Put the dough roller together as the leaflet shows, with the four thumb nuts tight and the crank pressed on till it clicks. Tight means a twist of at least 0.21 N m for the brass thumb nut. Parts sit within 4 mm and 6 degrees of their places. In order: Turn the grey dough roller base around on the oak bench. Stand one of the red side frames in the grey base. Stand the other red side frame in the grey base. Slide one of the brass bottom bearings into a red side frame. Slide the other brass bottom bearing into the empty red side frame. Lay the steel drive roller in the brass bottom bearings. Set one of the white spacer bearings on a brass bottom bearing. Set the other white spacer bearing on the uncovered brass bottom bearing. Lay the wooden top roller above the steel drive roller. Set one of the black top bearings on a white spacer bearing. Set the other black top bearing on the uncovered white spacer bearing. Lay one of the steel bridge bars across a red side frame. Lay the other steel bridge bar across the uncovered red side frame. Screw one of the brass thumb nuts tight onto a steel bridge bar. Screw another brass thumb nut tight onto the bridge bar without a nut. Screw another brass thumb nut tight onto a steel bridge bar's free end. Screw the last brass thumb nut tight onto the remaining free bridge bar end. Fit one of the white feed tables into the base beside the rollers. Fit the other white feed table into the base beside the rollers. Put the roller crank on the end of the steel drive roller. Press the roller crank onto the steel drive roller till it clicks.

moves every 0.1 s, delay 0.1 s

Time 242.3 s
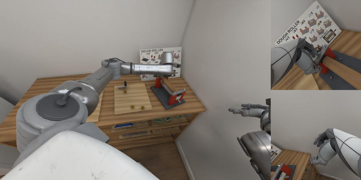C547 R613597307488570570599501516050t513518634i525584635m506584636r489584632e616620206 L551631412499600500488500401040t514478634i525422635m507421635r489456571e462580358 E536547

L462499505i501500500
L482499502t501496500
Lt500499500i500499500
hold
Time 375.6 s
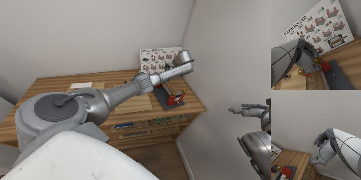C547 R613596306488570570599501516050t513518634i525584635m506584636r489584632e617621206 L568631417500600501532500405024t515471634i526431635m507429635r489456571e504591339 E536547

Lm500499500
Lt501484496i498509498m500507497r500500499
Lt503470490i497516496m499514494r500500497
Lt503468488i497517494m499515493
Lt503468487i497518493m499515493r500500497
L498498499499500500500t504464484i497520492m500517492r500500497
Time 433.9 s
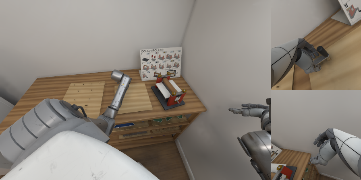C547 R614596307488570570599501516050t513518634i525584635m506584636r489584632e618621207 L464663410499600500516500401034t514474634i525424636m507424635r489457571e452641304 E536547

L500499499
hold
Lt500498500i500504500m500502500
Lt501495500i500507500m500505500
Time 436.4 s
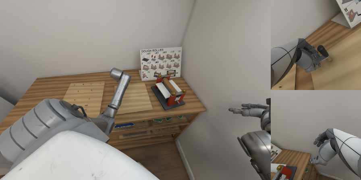C547 R614596307488570570599501516050t513518634i525584635m506584636r489584632e618621207 L464658410500600500515500401015t516467634i526436635m507434635r489454560e452640305 E536547

L500490499t504464484
Lt504464484
Lt504464484
Lt504464484
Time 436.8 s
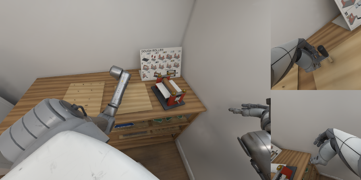C547 R614596307488570570599501516050t513518634i525584635m506584636r489584632e618621207 L464654410500600500515500401015t516467634i526436635m506434635r489453561e452639307 E536547

Lt504464484
L500496498t504464484
L502493497t504464484i496519492
L506490493499502501500t504464484
L512489488498505503500t504464484
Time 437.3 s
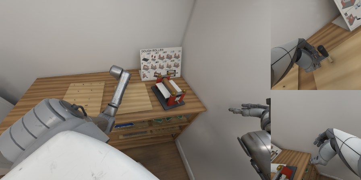C547 R614596307488570570599501516050t513518634i525584635m506584636r489584632e618621207 L464653409500600500515500401015t516467634i526435635m506434635r489453561e453639307 E536547

L519487480497507505500t504464484
L526486473496510506500t504464484
L534487466494513508500t503464484
L540490461493515510500t503464484
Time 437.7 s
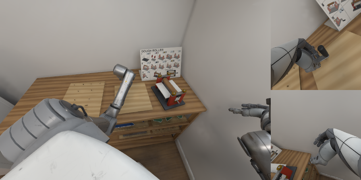C547 R614596307488571570599501516050t513518634i525584635m506584636r489584632e618621207 L475648399490599495501495400015t516467634i525435635m506434635r489453561e456640305 E536547

L544492457494516512500t503464484e509501497
L546493456494517512500t503464484e501500501
L545495456494518513500t503464484e504499503
L545496458494519514500t503464484
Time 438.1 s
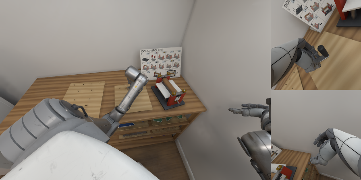C547 R614596307488570570599501516050t513518634i525584635m506584636r489584632e617621207 L490645384474596492482487403015t516467634i525435635m506434635r489453561e457641304 E536547

L546498460495520515500t503464484
L547499462497522516500t503464484
L546501464498523517500t503464484e525497499
L545502466499523518500t503464484e532498491
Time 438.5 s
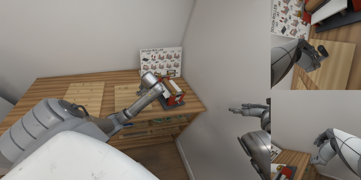C547 R614596307488570570599501516050t513518634i525584635m506584636r489584632e617620207 L508644368451587499459475412015t516467634i525435635m506434635r489453561e463640304 E536547

L545502467501523518500t503464484e534498488
L544503468502523518500t503464485e528498490
L543504468504523518500t503464485e525498490
L542504468505523517500t503464485e521497491
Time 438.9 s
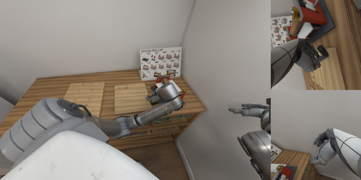C547 R614596307488570570599501516050t513518634i525584635m506584636r489584632e617621207 L526645357432571519441463428015t516466634i526435635m506434635r489453561e475639301 E536547

L542504468507524516500t502464484
L542504469509524516500t502464484
L543506470510523515500t502464484
L545507472511523514500t502464484i497520492
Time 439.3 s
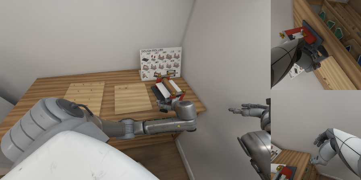C547 R614596307488570570599501516050t513518634i525584635m506584636r489584632e617621207 L544646345429549550430454445015t516466634i526435635m506434635r489453561e483638298 E536547

L546508474512523513500t502464484
L546509478512523511500t502464484
L545510483512522509500t502464484
L542512489512521508500t502464484e518488510
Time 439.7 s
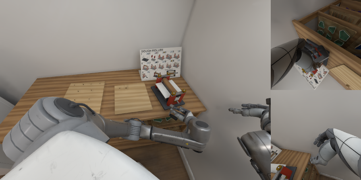C547 R614596307488570570599501516050t513518634i525584635m506584636r489584632e617621207 L564649336442525578424448461015t516466634i527436636m506434635r489453561e491635298 E536547

L535512497511518507500t502464484e515487513
L526512505508514505500t502464484e510490512
L516511511505510502500t502464484
L507510515503507501500t502464484
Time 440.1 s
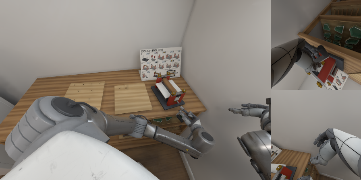C547 R613596307488570570599501516050t513518634i525584635m506584636r489584632e617620207 L579653336460507592422446470015t516466634i527436636m506434635r489453561e497630301 E536547

L500508517502504500500t502464484
L497506516501502500500t502464484i495520491
L496504512t502464484
L496502508t502464484
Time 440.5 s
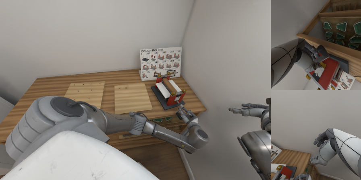C547 R614596307488570570599501516050t513518634i525584635m506584636r489584632e617620207 L580657343465504594421446472015t516466634i526436635m506434635r489453561e496630305 E536547

L497501504t502464484
Lt502464484
Lt502464484
Lt502464484
Lt502464484
Lt502464484
Lt502464484
L498499500t502464484
Lt502464484m500515493
Lt502464484
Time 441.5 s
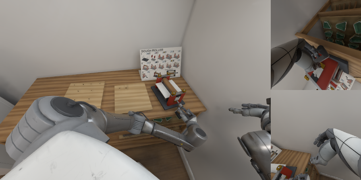C547 R614596307488570570599501516050t513518634i525584635m506584636r489584632e617621207 L579657344465504594420446473015t516467634i526436635m506434635r489453561e495630305 E536547

Lt502464484
Lt502464484
L498498501500501500500t502464484
L497498503501501500500t502464484
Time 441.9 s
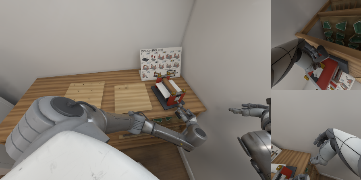C547 R614596307488570570599501516050t513518634i525584635m506584636r489584632e617621207 L579657344465504594420446473015t516466634i526436635m507434635r489453561e494630306 E536547

L496499505501501501500t502464484
L497499505t502464484
L497499505t502464484
L497499505t502464484
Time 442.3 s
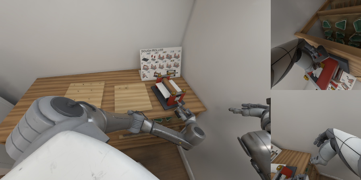C547 R614596307488570570599501516050t513518634i525584635m506584636r489584632e617621207 L578657346466503594421445473015t516466634i526436635m507434635r489453561e494630307 E536547

L497499505t502464484
L497498505t502464484
L497498505t502464484
L497499505t502464484
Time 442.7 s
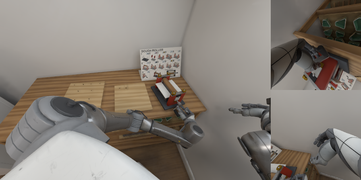C547 R614596307488570570599501516050t513518634i525584635m506584636r489584632e617621207 L578657348466503594421445473015t516466634i526436635m507434635r489453561e493629308 E536547

L497499504t502464484
Lt502464484
Lt502464484
Lt502464484
Lt502464484
Lt501481494i497511496m499508497
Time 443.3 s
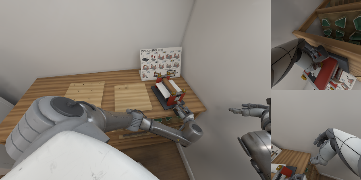C547 R614596307488570570599501516050t513518634i525584635m506584636r489584632e617621207 L577657350466503594421445473015t516466634i526436635m507434635r489453561e492629309 E536547

L500499500t500499500i500501500m500501500
Lt500501500i500499500m500499500
L501499500
Lt500500499i500500499m500499499
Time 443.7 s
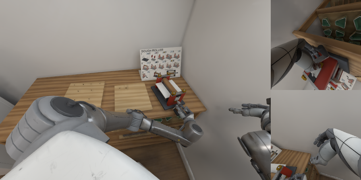C547 R614596307488570570599501516050t513518634i525584635m506584636r489584632e617621207 L577657350466503594421445473019t515469634i527433636m507432635r489453561e492629309 E536547

L501498500t500501500i500500499
L500498501t499504500i500497499m500495500
L500499501t499507500i499491500m500492501r500502505
L500499501t499509500i499488500m500490501r500503507
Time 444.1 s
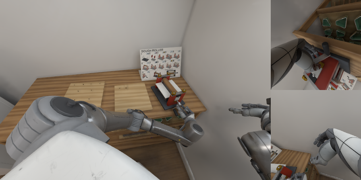C547 R614596307488570570599501516050t513518634i525584635m506584636r489584632e617620207 L578657350466503594421445473025t515471634i527430635m507429635r489453561e493629309 E536547

L501499500m500492500r500503507
Lr500501505
L500499500t500501500i500499500r500500504
L500499499
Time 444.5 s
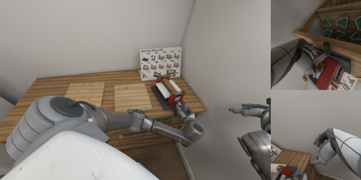C547 R614596307488570570599501516050t513518634i525584635m506584636r489584632e617621207 L579657350466503594421445473043t514479634i526419635m507420635r489457569e494629308 E536547

L501499496
L501499493
L501499491
L500496490
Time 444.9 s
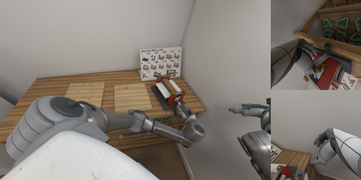C547 R614596307488570570599501516050t513518634i525584635m506584636r489584632e617621207 L580657349466503594421445473043t514479634i526419635m507419635r489457571e495629308 E536547

L497491492
L494485494
L490481497
L490480498
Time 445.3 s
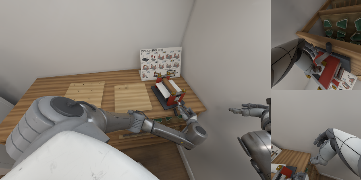C547 R614596307488570570599501516050t513518634i525584635m506584636r489584632e617621207 L579653346466503594421445474043t514479634i526419635m507419635r489457571e494629307 E536547

L491483499
L494488499i500501500
hold
Li499505500
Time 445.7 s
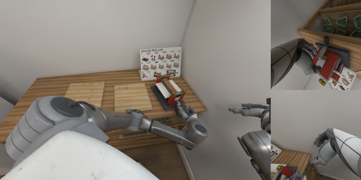C547 R614596307488570570599501516050t513518634i525584635m506584636r489584632e617620207 L576647345467504594420445474045t514479634i526416636m507419635r489457571e492629309 E536547

Li499506500
hold
L498499499i499507499
L499498497i499508499
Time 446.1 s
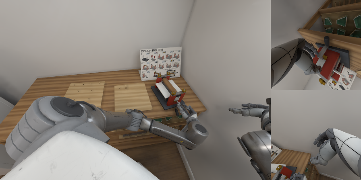C547 R613596307488570570599501516050t513518634i525584635m506584636r489584632e617620207 L576647345467503594420445474045t514479634i526417636m507419635r489457571e492629309 E536547

L498498496
L496498496i499508499
L494498498
L494498499i500498500e498498504
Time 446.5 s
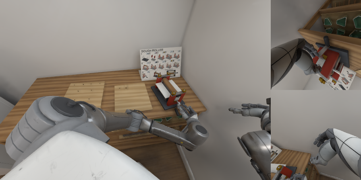C547 R613596307488570570599501516050t513518634i525584635m506584636r489584632e617620207 L576647344466503594421445473041t514479634i525425635m507419635r489457571e492630308 E536547

Li501495500
hold
hold
hold
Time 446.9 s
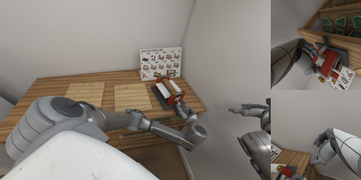C547 R614596307488570570599501516050t513518634i525584635m506584636r489584632e617621207 L575647344466503594421445473043t514479634i526420635m507419635r489457571e491629309 E536547

hold
L500500500
L501501501
L501500502
L499499504
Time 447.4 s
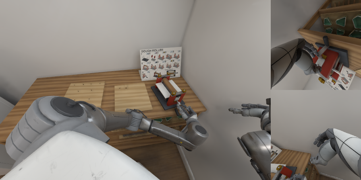C547 R614596307488570570599501516050t513518634i525584635m506584636r489584632e617621207 L576647344466503594421445473043t514479634i526420635m507419635r489457571e492629309 E536547

L498499505
L498500505
L498500505
L498499504i500500501
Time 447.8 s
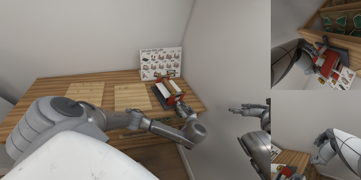C547 R614596307488570570599501516050t513518634i525584635m506584636r489584632e617621207 L576647346466503594421445473043t514479634i526420635m507419635r489457571e491629310 E536547

L498499503
hold
hold
Li500499500
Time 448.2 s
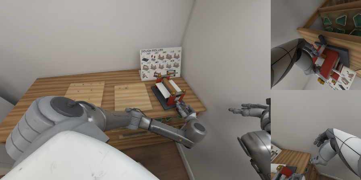C547 R614596307488570570599501516050t513518634i525584635m506584636r489584632e617621207 L575647347466503594421445473043t514479634i526421636m507419635r489457571e491629311 E536547

hold
L498499501
L498499502
L497499504
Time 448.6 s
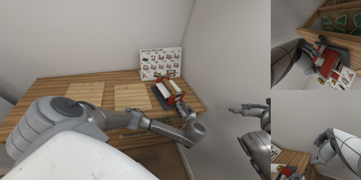C547 R614596307488570570599501516050t513518634i525584635m506584636r489584632e617621207 L575647347466503594421445473043t514479634i525420636m507419635r489457571e491629311 E536547

L497500506
L496500508i500498500
L495500510
L494499511
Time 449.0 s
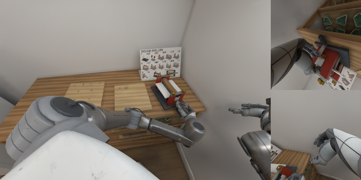C547 R613596307488570570599501516050t513518634i525584635m506584636r489584632e617621208 L575648348467504594420445474042t514479634i525421635m507419635r489457571e490629312 E536547

L494500512501499500500
L494500512i501496501
hold
Li501495502
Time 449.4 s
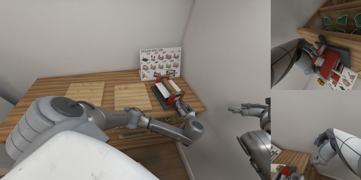C547 R613596308488570570599501516050t513518634i525584635m506584636r489584632e617621209 L575648349468504595420446476042t514479634i526422634m507419635r489457571e489629313 E536547

hold
Li500494502
L495500508
L497500501i500493502
L498498492i501493502
L499496481i501493502
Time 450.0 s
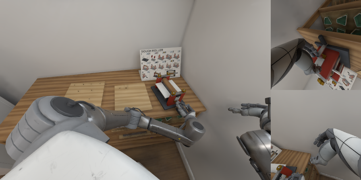C547 R613596307488570570599501516050t513518634i525584635m506584636r489584632e617621208 L575648348467504594420446475043t514479634i525420636m507419635r489457571e490629312 E536547

L496489470i501499500
L489482463i500504499
L483479465
L482478471i499503499
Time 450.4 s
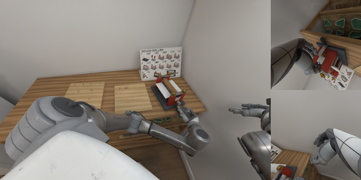C547 R614596307488570570599501516050t513518634i525584635m506584636r489584632e617621207 L573643336467503594420445474044t514479634i526418636m507419635r489457571e490631307 E536547

L485484480e499502498
L492492491i500501500
L497497498
hold
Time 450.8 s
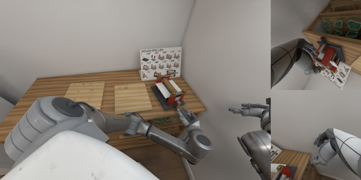C547 R614596307488570570599501516050t513518634i525584635m506584636r489584632e617621207 L569638329467503594420445474043t514479634i526420635m507419635r489457571e490632306 E536547

hold
hold
hold
hold
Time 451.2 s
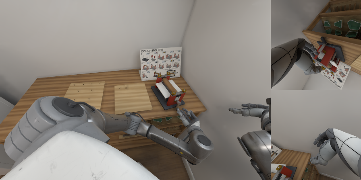C547 R614596307488570570599501516050t513518634i525584635m506584636r489584632e617621207 L569637329466503594421445473043t514479634i526420636m507419635r489457571e490632306 E536547

hold
hold
hold
hold
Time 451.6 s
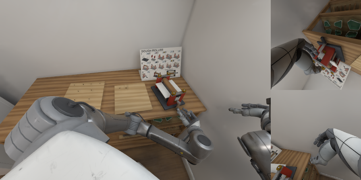C547 R614596307488570570599501516050t513518634i525584635m506584636r489584632e617621207 L569637329466503594421445473043t514479634i526420636m507419635r489457571e490632306 E536547

hold
hold
hold
hold
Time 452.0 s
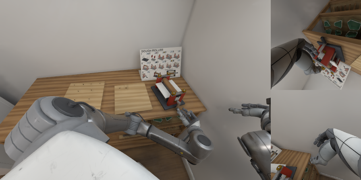C547 R614596307488570570599501516050t513518634i525584635m506584636r489584632e617621207 L569637329466503594421445473043t514479634i526420636m507419635r489457571e490632306 E536547

done
